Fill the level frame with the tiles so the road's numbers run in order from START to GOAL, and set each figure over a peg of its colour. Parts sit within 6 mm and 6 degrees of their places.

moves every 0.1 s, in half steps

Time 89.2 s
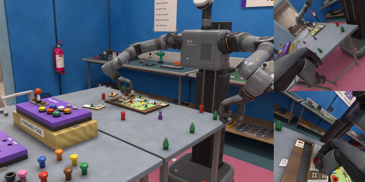C515 R478612677506599510592491538006t517537621i525560623m506559622r487540564e498542729 L599600501500600500564500424035t517479623i526428625m506428625r487460566e651526554

R439484577494512501500t500499501i500502501m500503501e501444524
R431498585494514501500t499496502i500503501m500504502r500500502
R429502587494512501500t499494503i500503501m500504502
R433508585496512501500i500503501m500503501
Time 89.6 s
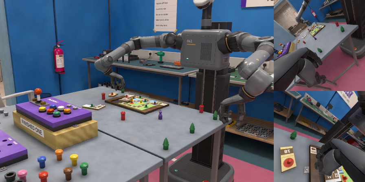C515 R466610692506600505595493531011t517534622i525562624m506562624r487540565e500533734 L599600501500600500564500424035t517479623i526428625m506428625r487460566e651526554

R438514579497512503500t500496501r500500501
R454522559498508502500
R471524535498504502500m500501500
R487518515
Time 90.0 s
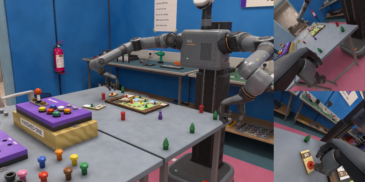C515 R454613707505600502597495524018t517530623i525564625m506564624r487540566e500536734 L599600501500600500564500424035t517479623i526428625m506428625r487460566e651526554

R497508505
hold
hold
R502514502
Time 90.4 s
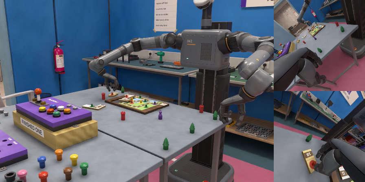C515 R453615708504600502597495524018t517529623i525564625m506564624r487540566e500537734 L599600501500600500564500424035t517479623i526428625m506428625r487460566e651526554

R504530501t500502500i500497500m500498500
R504532499t500505500i499495500m500496500
R502524500i499494500m500496500
R500512500t500504500i499494500m500496500
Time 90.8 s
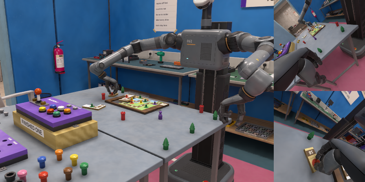C515 R453620708504600502597495524013t517532623i525561625m506562624r487540566e500540733 L599600501500600500564500424035t517479623i526428625m506428625r487460566e651526554

Rt500504500i499494500m500496500
Rt500504500i499494499m500496500
Rt500499500i500499499m500495500
Rm500495500
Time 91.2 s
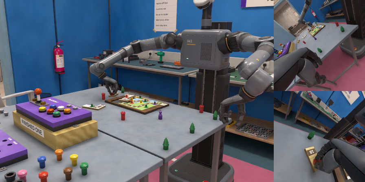C515 R453621708504600502597495524005t516535624i524556625m506556624r487540566e500540733 L599600501500600500564500424035t517479623i526428625m506428625r487460566e651526554

Rm500495500
R500498500t501508498i500496499m500499499
R502484500t502519494i499491497m500496496r500500497
R505466497502504500500t502522493i499490497m500495496
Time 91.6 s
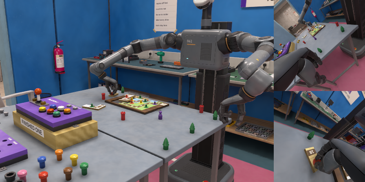C515 R453620708504600502597496524002t517536623i524555624m506554624r487540566e500539733 L599600501500600500564500424035t517479623i526428625m506428625r487460566e651526554

R523452485502512500500t502519493i499490496m500493496r500500497
R543450472502522502500i499488496r500500497e510440528
R557462463502528502500t503518493i499487495m500492496r500500497
R564478457502532500500t503520492i499486494m500491496r500500497
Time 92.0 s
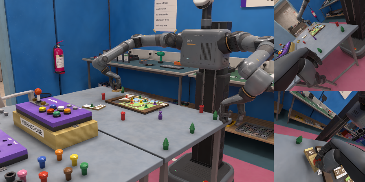C515 R462611703503600503599496510000t516538623i524556625m506554624r487541562e502528738 L599600501500600500564500424035t517479623i526428625m506428625r487460566e651526554

R568492454502534500500t504523490i499484493m500490495r500500497
R568500454502534500500
R564506457502532500500r500501497
R557510461502530500500
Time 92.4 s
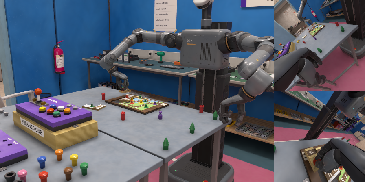C515 R474610694504600504599497488000t516538623i524555625m506554624r487541559e504520741 L599600501500600500564500424035t517479623i526428625m506428625r487460566e651526554

R541514471502522500500
R525518482500514500500r500501499
R511512493
hold
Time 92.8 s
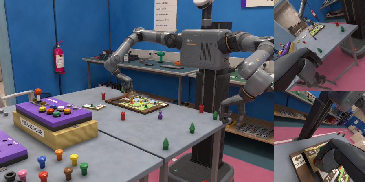C515 R482613689504600505596498474000t516538623i524555625m506554624r487542557e505518742 L599600501500600500564500424035t517479623i526428625m506428625r487460566e651526554

R500500500
hold
R498500500
R495502503502496498500
R491506506503494495500
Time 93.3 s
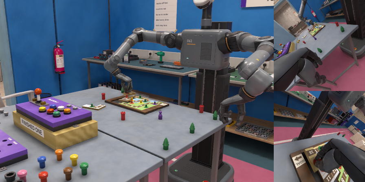C515 R482614689505600505597497475000t516538623i524555625m506554624r486542557e505520742 L599600501500600500564500424035t517479623i526428625m506428625r487460566e651526554

R487512507505492495500
R485514505505492495500
R491514504503494495500
R497514503t504524489i499486494r500501500
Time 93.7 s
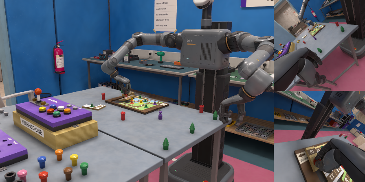C515 R479616690508599508598494479000t516539623i524555625m506554624r486542557e503527741 L599600501500600500564500424035t517479623i526428625m506428625r487460566e651526554

R500510500
R502506498
R507502494
R512502489
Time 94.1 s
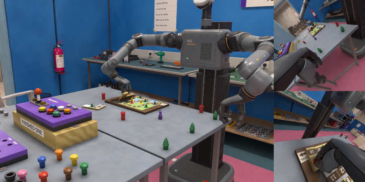C515 R480618690509599508598493480000t516539623i524555625m506554624r486543557e503528740 L599600501500600500564500424035t517479623i526428625m506428625r487460566e651526554

R512502487
R512504489
R511508493497500497500
R508510498492500493500
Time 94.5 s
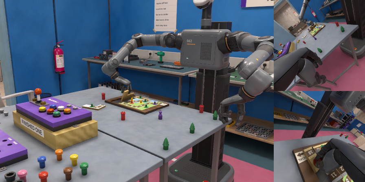C515 R481618689508599509598494480000t515538623i524554624m506553624r486543557e503529740 L599600501500600500564500424035t517479623i526428625m506428625r487460566e651526554

R506512499492500492500
R506516501492500492500
R507518503
R509520502
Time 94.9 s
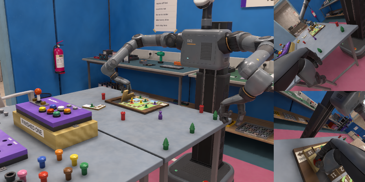C515 R480618689511599503598489481000t515539622i524555624m506554624r486543557e503530740 L599600501500600500564500424035t517479623i526428625m506428625r487460566e651526554

hold
R510518500
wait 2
R510516498
R512514497
R513514495
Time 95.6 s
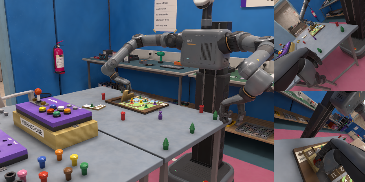C515 R481618689511599503598490481000t515538622i524555624m506554624r486543557e503530741 L599600501500600500564500424035t517479623i526428625m506428625r487460566e651526554

hold
R513516495499500494500
R513518495
R512518497
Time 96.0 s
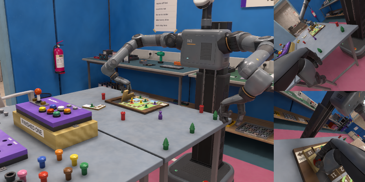C515 R481618689511599503598489481000t515538622i524555624m506553624r486543557e503530741 L599600501500600500564500424035t517479623i526428625m506428625r487460566e651526554

R510518500
hold
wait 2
R508514500
R504508501
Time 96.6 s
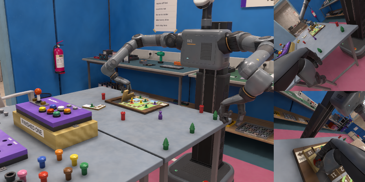C515 R481618689512599503598489481000t515539622i524555625m506554624r486543557e503530740 L599600501500600500564500424035t517479623i526428625m506428625r487460566e651526554

R502504502
R500500500
R500496502
R501494504500502498500
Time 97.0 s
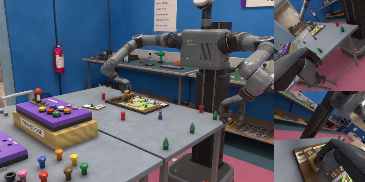C515 R480618689513599503597487481000t515539622i524555625m506554624r486543557e503530740 L599600501500600500565500424035t517479623i526428625m506428625r487460566e651526554

R500494502 L500500500
R500494502
R500492502
R500492502e498486498
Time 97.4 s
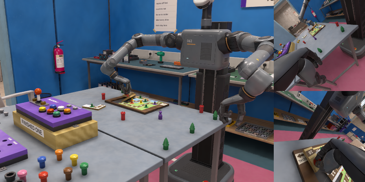C515 R481616690514599503597487481000t515539622i524555625m506554624r486543557e503529741 L599600501500600500564500424035t517479623i526428625m506428625r487460566e651526554

R498492502
R500490500
R500486500
R500484500
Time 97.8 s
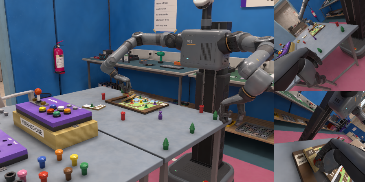C515 R480614690514599503597487480000t515539622i524555625m506554624r486543557e503526741 L599600501500600500564500424035t517479623i526428625m506428625r487460566e651526554

R500482500
R500482500
R500482500
R500486500
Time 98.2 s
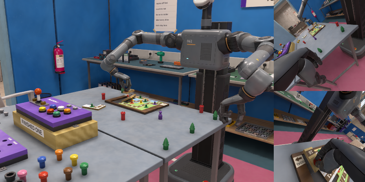C515 R480610690514599503597487481000t515539622i524555625m506554624r486543557e504523741 L599600501500600500564500424035t517479623i526428625m506428625r487460566e651527554

R500492502t504524490m500490494
hold
R500500500
hold
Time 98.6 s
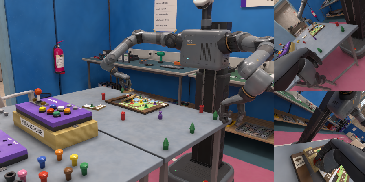C515 R480609690514599503597487480000t515539622i524555625m506554624r486543557e504522741 L599600501500600500564500424035t517479623i526428625m506428625r487460566e651527554

R498498500
R488494509500496500500
R473490518500492500500
R450492534498486500500
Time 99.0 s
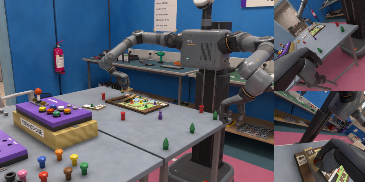C515 R476608693514599503598487485000t515539623i524555625m506554624r486543557e503523741 L599600501500600500564500424035t517479623i526428625m506428625r487460566e651527554

R428498547496482501500
R418506553498478500500
R418514555498478500500 L500500500
R428532547498480500500
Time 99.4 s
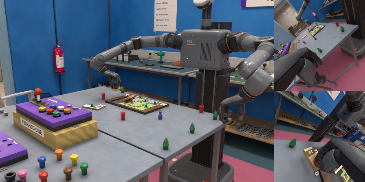C515 R461608703513599502599487499000t515539623i524555625m506554624r486543557e501533736 L599600501500600500564500424035t517479623i526428625m506428625r487460566e651527554

R443550537498484500500
R466550522500490502500
R488540509
R498528502
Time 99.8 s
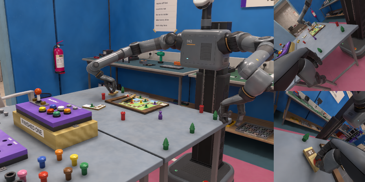C515 R452618708513599503599487506000t515539623i524555625m506554624r486543557e498543728 L599600501500600500564500424035t517479623i526428625m506428625r487460566e651527554

R500520500
R500512500
R500510500
R500508500
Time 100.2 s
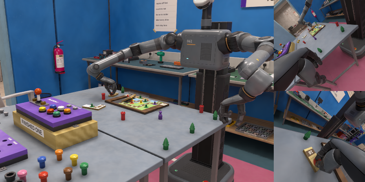C515 R452621709513599503599487506000t515539622i524555625m506554624r486543557e498545727 L599600501500600500564500424035t517479623i526428625m506428625r487460566e651527554

Rt502518493i499489496m500492496
Rt501506498i500496499m500497499
Rt500499500i500500499m500501500
Rt500498500i500501500m500501500
R500504500t500498500i500501500m500502500
Rt500497500i500501500m500502500
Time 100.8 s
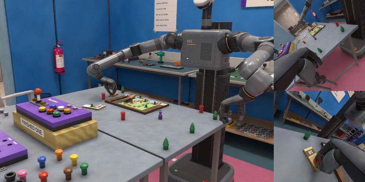C515 R452621708512599503599488506003t515538622i524558625m506557624r486543557e498545727 L599600501500600500564500424035t517479623i526428625m506428625r487460566e651527554

Rt500493500i501505499m500506499r500499502
Rt501490501i501508499m500508500r500499505
Rt502488501i501508499m500508500r500499505
Rt502488502i500503500m500504501r500499505
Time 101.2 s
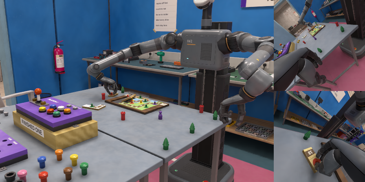C515 R452621708512599503599488506015t516533622i525565624m506564624r487542561e498546727 L599600501500600500564500424035t517479623i526428625m506428625r487460566e651527554

Rt502489502r500499505
Rm500499501r500499504
Rt500491502m500499500r500499503
Rt500492502
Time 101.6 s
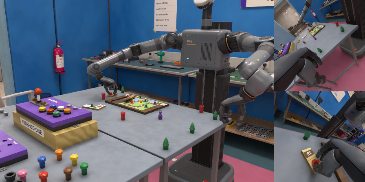C515 R452621708512599503599488506020t518528623i525565624m506565625r487540566e498545727 L599600501500600500564500424035t517479623i526428625m506428625r487460566e651527554

Rt499493502
R500504500t499493502
R498488500t499493502
R500466500500498498500
R507440492497498497500t499503500
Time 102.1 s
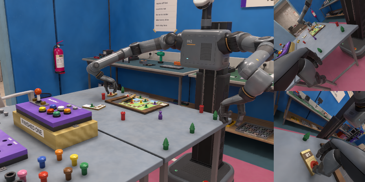C515 R452618708512599503599487507027t517522625i525565624m506564624r487540566e498543729 L599600501500600500564500424035t517479623i526428625m506428625r487460566e651527554

R520428481492496493500t500507499e498456521
R542450458486492485500e498470511
R560480438480490476500
R566496428477488472500
